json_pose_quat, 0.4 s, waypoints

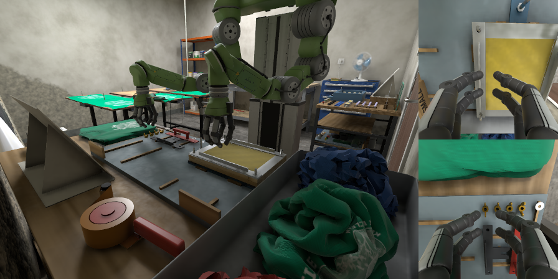R 444 -426 91, -1 1 -100, -100 -1 1, 25, tips 18 -21 147, 18 21 147, -18 21 147, -18 -21 147. L 479 61 121, -1 1 -100, -100 0 1, 17, tips 18 16 146, 18 -17 146, -18 -17 146, -18 16 146. Base. Camera 984 457 356, -71 -62 -33, -65 76 -1
{"right": {"position": [0.444, -0.426, 0.091], "rotation": [0.000, 0.711, -0.703, -0.005], "gripper": 0.025, "thumb": [0.018, -0.021, 0.147], "index": [0.018, 0.021, 0.147], "middle": [-0.018, 0.021, 0.147], "ring": [-0.018, -0.021, 0.147]}, "left": {"position": [0.479, 0.061, 0.121], "rotation": [0.001, 0.706, -0.708, -0.007], "gripper": 0.017, "thumb": [0.018, 0.016, 0.146], "index": [0.018, -0.017, 0.146], "middle": [-0.018, -0.017, 0.146], "ring": [-0.018, 0.016, 0.146]}, "base": [0.000, 0.000, 0.000]}

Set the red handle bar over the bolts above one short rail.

{"right": {"position": [0.440, -0.420, 0.096], "rotation": [0.001, 0.711, -0.703, 0.000]}, "left": {"position": [0.474, 0.067, 0.123], "rotation": [0.001, 0.706, -0.708, -0.002]}, "base": [-0.060, 0.082, 0.003]}
